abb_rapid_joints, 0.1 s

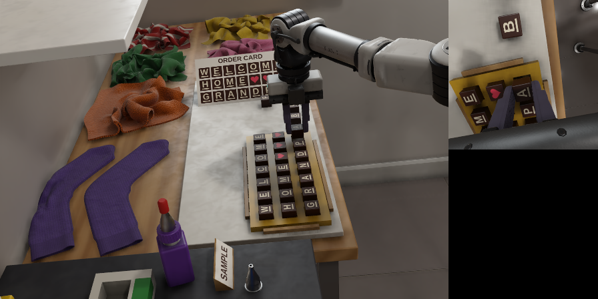R joints -78 81 96 121 101 89 -146, 632 117 53, 0 0 -100, -98 -22 0, 25. Torso joints 687. Camera 485 1137 671, 25 -81 -54, -97 -22 -12
MoveAbsJ [-78.1,80.8,96.3,121.2,101.2,89.5,-146.2], vmax, fine, tool0;
g_MoveTo 25.3;
Set_torso [687.3];

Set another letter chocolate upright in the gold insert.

MoveAbsJ [-78.1,80.5,96.8,121.0,101.7,89.2,-146.1], vmax, fine, tool0;
g_MoveTo 22.4;
